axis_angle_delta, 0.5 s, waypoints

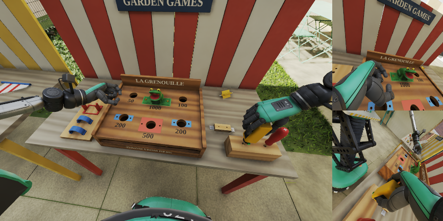R 400 -271 941, 2 -1 -100, -15 99 -1, 40, tips 27 20 124, 20 77 126, 3 74 126, -14 66 122, -28 69 109. L 487 263 952, 14 -81 -57, -99 -17 -1, 10, tips 17 -29 106, 18 -65 108, 6 -44 74, -10 -40 66, -22 -40 59. Base. Head 8 45. Camera 117 11 1334, 64 10 -76, 14 -99 -1

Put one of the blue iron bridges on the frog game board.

right position: 0.0 0.0 0.0; gripper: 5.5; thumb: -1.1 -0.8 0.0; index: 0.1 0.5 -0.1; middle: 0.1 0.8 -0.1; ring: 0.1 1.6 0.0; little: 0.0 1.5 0.0
left gripper: 1.0; thumb: 0.0 0.0 0.0; index: 0.0 0.0 0.0; middle: 0.0 0.0 0.0; ring: 0.0 0.0 0.0; little: 0.0 0.0 0.0
head: 0.0 -0.2
